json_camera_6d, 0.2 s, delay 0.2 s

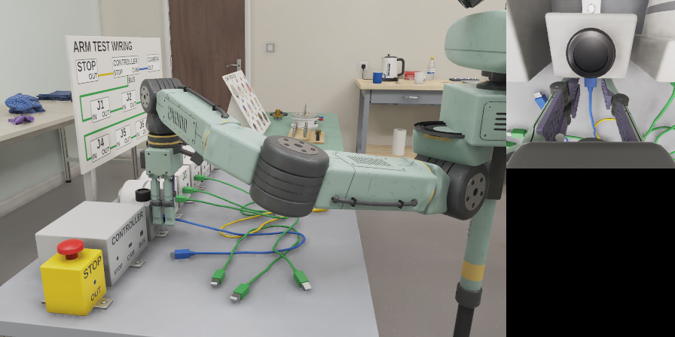R -180 94 913, -1 96 28, 14 -27 95, 30. Base. Camera 398, 0 -96 -28
{"arm": {"position": [-0.180, 0.094, 0.913], "rotation": [-0.989, -0.053, 0.135, 0.144, -0.274, 0.951], "gripper": 0.030}, "base": [0.000, 0.000, 0.000]}

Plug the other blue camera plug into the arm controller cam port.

{"arm": {"position": [-0.171, 0.076, 0.904], "rotation": [-0.989, -0.053, 0.135, 0.145, -0.274, 0.951], "gripper": 0.030}, "base": [0.000, 0.000, 0.000]}
